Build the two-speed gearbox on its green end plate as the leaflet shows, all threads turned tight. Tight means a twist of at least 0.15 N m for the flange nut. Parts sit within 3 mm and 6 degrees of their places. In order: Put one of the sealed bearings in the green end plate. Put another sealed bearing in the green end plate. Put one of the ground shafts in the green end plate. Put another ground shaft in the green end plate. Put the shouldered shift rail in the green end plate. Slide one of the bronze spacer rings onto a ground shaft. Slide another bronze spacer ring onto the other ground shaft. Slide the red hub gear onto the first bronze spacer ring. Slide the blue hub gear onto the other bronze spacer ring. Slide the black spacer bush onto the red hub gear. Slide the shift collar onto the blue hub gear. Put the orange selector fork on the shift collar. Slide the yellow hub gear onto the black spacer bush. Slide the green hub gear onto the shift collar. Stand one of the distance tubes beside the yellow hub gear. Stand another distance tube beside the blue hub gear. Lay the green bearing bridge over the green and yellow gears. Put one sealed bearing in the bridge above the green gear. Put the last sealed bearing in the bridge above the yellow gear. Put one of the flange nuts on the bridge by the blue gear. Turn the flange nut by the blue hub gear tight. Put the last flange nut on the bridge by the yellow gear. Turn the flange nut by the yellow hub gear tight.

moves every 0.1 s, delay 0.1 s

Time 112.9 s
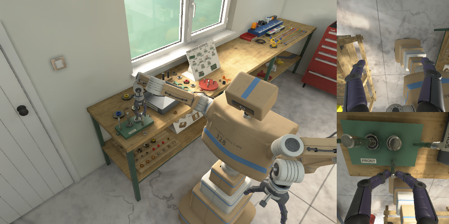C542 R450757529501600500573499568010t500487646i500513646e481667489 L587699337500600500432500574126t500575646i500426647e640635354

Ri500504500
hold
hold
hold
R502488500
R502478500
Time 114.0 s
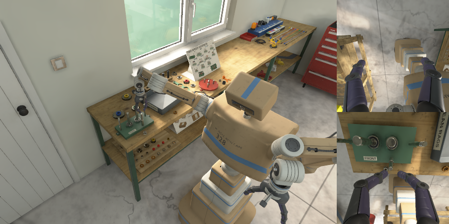C542 R452748530500600501573499568021t500481646i500518646e484662488 L587699337500600500432500574126t500575646i500426647e640635354

hold
Rt500500501
Rt500492503i500508503
Rt500475506i500526505
Rt500458503i500544503
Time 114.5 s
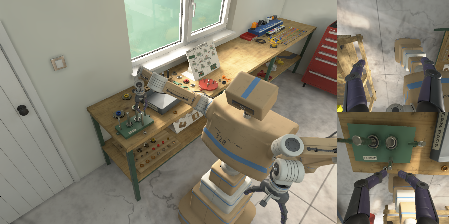C542 R452748530501600501573499568029t500477648i500522648e484661488 L587699337500600500432500574126t500575646i500426647e640635354

Rt500453497i500547498
Rt500468495i500534495
Rt500484495
hold
hold
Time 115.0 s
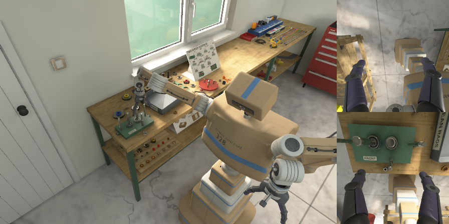C542 R452748530501600501573499568126t500426646i500573647e484662488 L587699337500600500432500574126t500575646i500426647e640635354

hold
R508498504501500501500t500505501i500495500
R516497510502500502500t500514501i500488500e503496494
R526496516503500504500t500513500
R534497521504500505500t500510499i500490499
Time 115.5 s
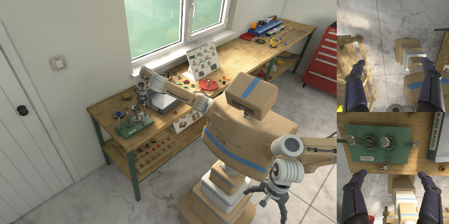C542 R456747533498600503573500568114t500434647i500565647e485661487 L587699337500600500432500574126t500575646i500426647e640635354

R538504524505500504500t500506499i500490499
R540512526506500504500t500505500i500489500
R539519525505500504500t500505500i500488500
R539524525505500504500t500506500i500487498
R539527525505500505500t500507500i500488494
